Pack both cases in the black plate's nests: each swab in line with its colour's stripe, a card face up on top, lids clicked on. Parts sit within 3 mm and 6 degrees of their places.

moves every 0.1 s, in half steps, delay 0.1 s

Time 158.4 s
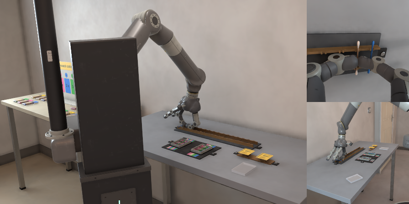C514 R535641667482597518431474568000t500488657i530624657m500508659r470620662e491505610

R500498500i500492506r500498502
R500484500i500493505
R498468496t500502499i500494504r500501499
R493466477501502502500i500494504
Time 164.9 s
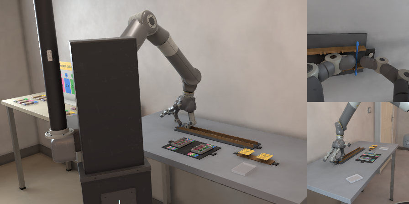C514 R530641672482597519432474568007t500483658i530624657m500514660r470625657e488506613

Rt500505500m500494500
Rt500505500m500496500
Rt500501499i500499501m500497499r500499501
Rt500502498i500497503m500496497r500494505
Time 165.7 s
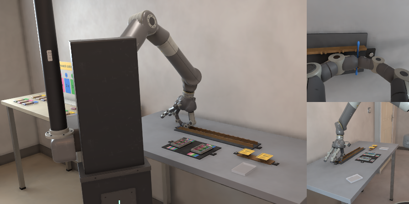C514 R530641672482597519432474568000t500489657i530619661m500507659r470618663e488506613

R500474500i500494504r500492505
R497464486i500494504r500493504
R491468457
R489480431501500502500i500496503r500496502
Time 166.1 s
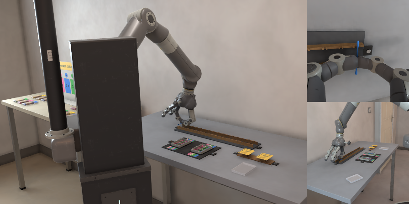C514 R530636670482597519432474568000t500490657i530611667m500506659r470608669e486502611

R486490412i500496503r500497502e497458459
R485498402i500495503e498460456
R483500396501500502500e505462453
R483500396
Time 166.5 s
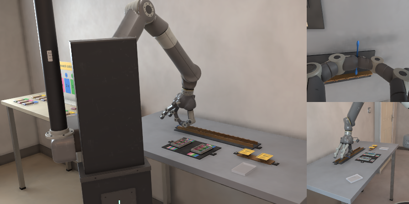C514 R527633652482596520432473568000t500490657i530606670m500506659r470604671e486493601

R485500397499500503500
R485502400499500503500
R485504404
R487512423501500502500
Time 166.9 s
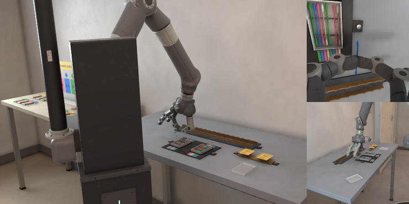C514 R523633629480596521432471568000t500490657i530604671m500506659r470604672e488485590

R492522450
R495522473t500501499m500499499
Rt500499500m500499500
R499502498t500498500m500502500
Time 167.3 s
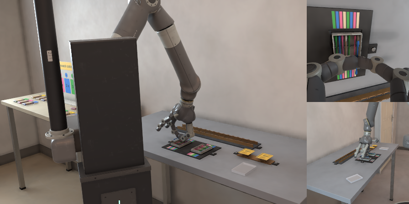C514 R521637617480596522433470568000t500490657i530604671m500506659r470604672e492484584

Rt500497500m500503500
Rt500496500m500505500
Rt500492500i500508496m500509500r500508495
Rt500494501i500512492m500508501r500514491
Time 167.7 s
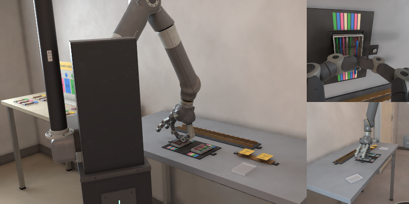C514 R521637617480596521433471568000t500487657i530604671m500509659r470604672e492484585

Ri500514491m500506501r500515490
Ri500512491r500512491
Rt500499500i500508493r500508494
Rt500499500i500504496m500501500r500505496
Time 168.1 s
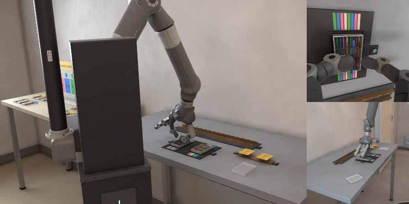C514 R521637617480596521433471568011t500482658i530620661m500516660r470619662e492484585

Ri500505496
Ri500505496r500501499
Ri500504496
hold
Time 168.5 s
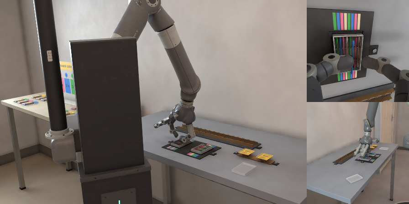C514 R521637617480596521433471568013t500481658i530624658m500517660r470624658e492484585

hold
R496502502493500495500r500502498
R494506505487500489500i500503497
R494508505486498485500
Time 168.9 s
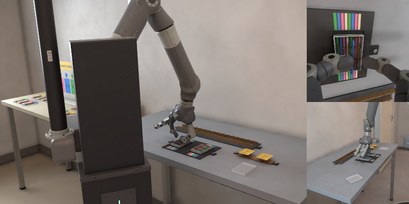C514 R521638617481596519432473568013t500481658i530621661m500517660r470623659e490484586

R497506504486498485500i500503497
R498506501486500485500r500503497
R498506501486500487500i500503497
R498504501487500489500i500503497
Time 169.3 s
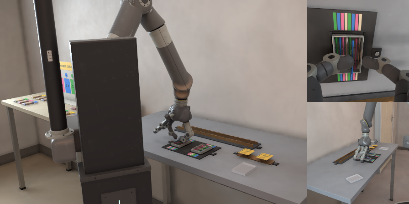C514 R521639617492599509430488570013t500481658i530619662m500517660r470623659e482484593

R500504500490500489500i500503497
R498502501495500494500i500503497
Ri500503497
hold
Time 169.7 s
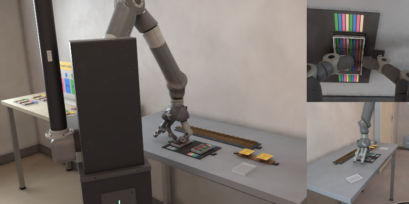C514 R520640617499600501429498571013t500481658i530617663m500517660r470622659e476485598

Ri500505496
R501496502
R500480500i500505496
R500462500i500505496
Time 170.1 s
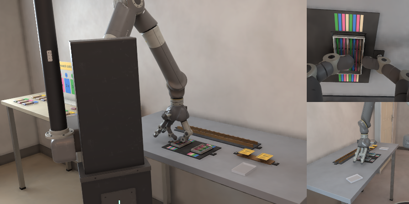C514 R521640617499600501429498571013t500481658i530619662m500517660r470622659e475485598

R499454498i500504496e468478482
R500460500
R500478500i500504496
hold
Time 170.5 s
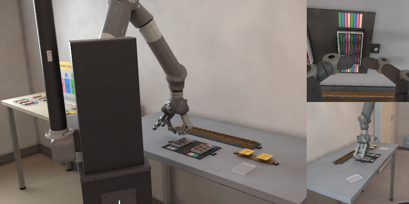C514 R520631617499600502429498571013t500481658i530621660m500517660r470622659e470481594

hold
hold
hold
Rt500491508m500509507
Rt500470520m500531519
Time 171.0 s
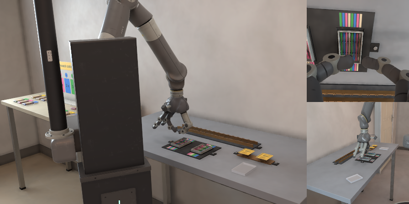C514 R521630617499600501429498571013t500481658i530621660m500517660r470622659e469480593

Rt500446521m500550520
Rt500439510m500557510
Rt500454500
Rt500473495m500525496
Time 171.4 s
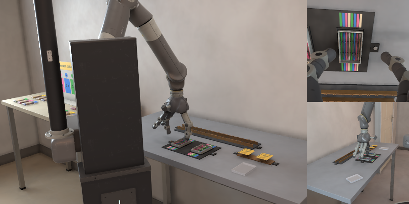C514 R521630617499600501429498571108t500434681i530621660m500566682r470622659e469480593

hold
hold
R513498491t500502499i500503497m500496499r500502498
R530496480t500511500m500488500
